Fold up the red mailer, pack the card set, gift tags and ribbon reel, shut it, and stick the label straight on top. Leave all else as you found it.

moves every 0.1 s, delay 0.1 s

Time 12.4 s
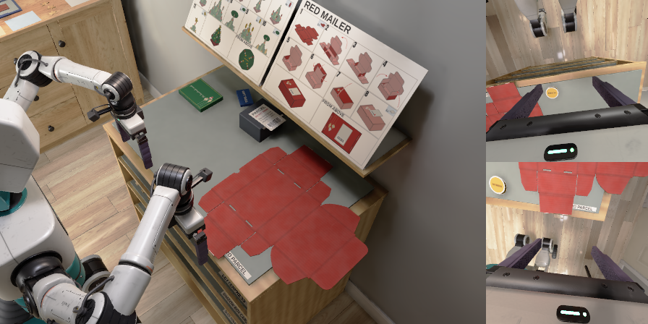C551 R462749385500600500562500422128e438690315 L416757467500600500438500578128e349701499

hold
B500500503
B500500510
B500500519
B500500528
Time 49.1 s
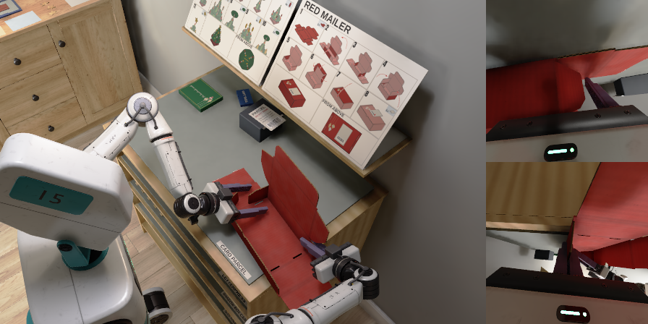C551 R542787408456552573414497450002e509736321 L510790447575550542451500587090e427717474

L501501500500500500460
L500500500500500500460
L500500501500500499464
hold
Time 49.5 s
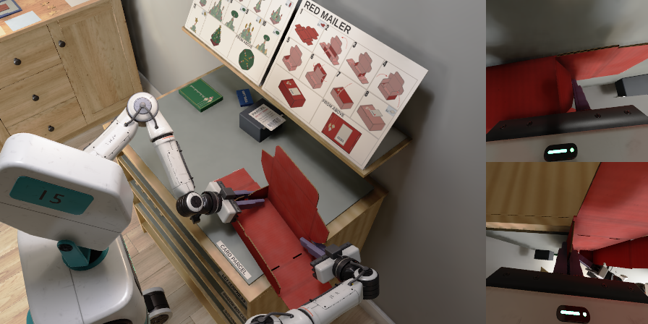C551 R542787408456553573414497450002e509736321 L511791448575551542451500587015e427717474

hold
R500500499500500499540
R500500499500500499540
R501500499500499499540
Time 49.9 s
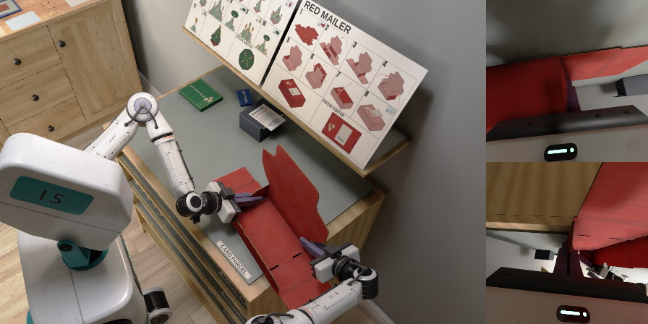C551 R542787408456552573413497451002e509736320 L511790447576550542451500587002e427717474

R501501499499499500540
R500501499499499500540
R500500500500500499540
R500500500500500499540
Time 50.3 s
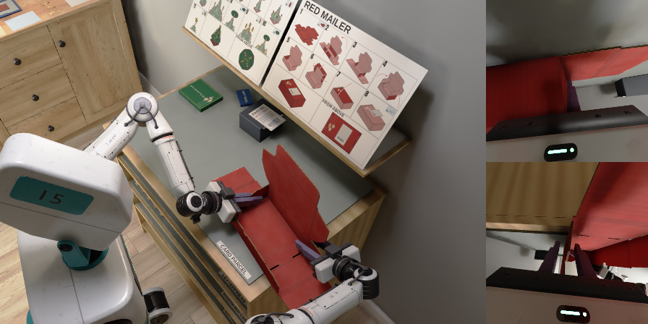C551 R542787408456553572414496450042e509736321 L511790448575551542451500587002e427717474

R500500500500500500535
hold
hold
hold
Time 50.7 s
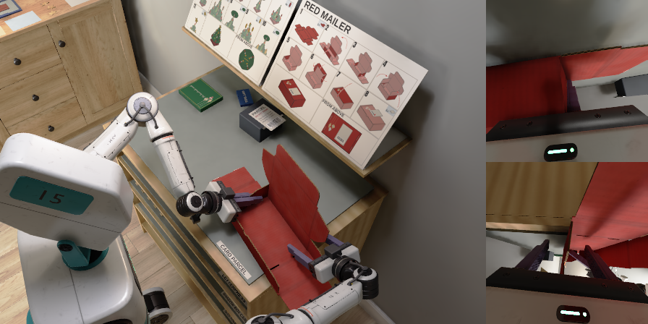C551 R542787408456553573413497450090e509736321 L511790448575551542451500587002e427717474

hold
R501500499
R502499493
R503499484501500499500e502499480
R505498474502501498500
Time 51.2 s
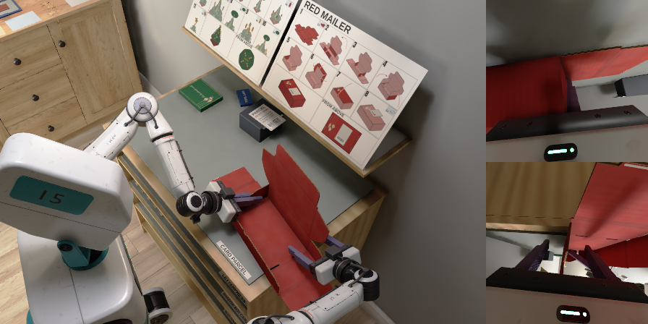C551 R543787406456553573413497450090e509735320 L511790448575551542451500587002e427717474

R506498467501501498500
R503498465
R498500466500500499500
R487500475500500500500
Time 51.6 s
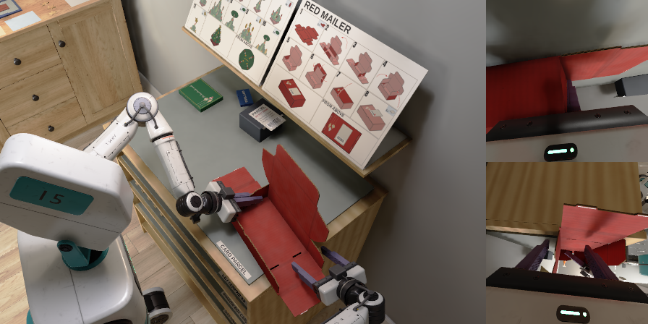C551 R544786392459553574413500451090e510733305 L511790448575551542451500587002e426717474

R475500488
R470501503
R470501514e497490491
R473501525500501501500e499491501
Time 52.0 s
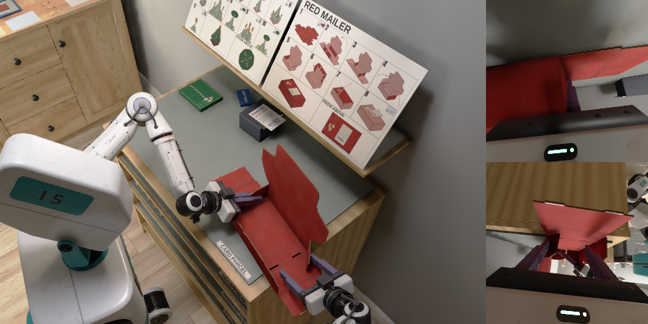C551 R534786388459553574412500452090e508729291 L511791448575551542451500587002e426717474

R478500532500503501500 L501500500501500499500
R485500536500507501500
R490500533500509500500
R499499506500502500500
